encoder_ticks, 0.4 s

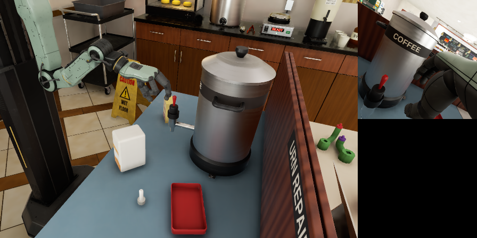R joints 7 -4 133 10 -67 -1, 586 3 276, 43 11 -89, 90 -5 43, 62, tips 20 16 149, 31 97 150, 8 96 150, -14 49 80. Torso joints 776. Camera 902 -739 726, -24 79 -56, 94 34 7
2126,2003,3563,2166,1284,2033,62,20,16,149,31,97,150,8,96,150,-14,49,80,776

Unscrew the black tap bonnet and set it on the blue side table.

2004,2012,3553,1935,1235,2312,62,20,16,149,30,97,150,8,97,150,-14,49,80,776
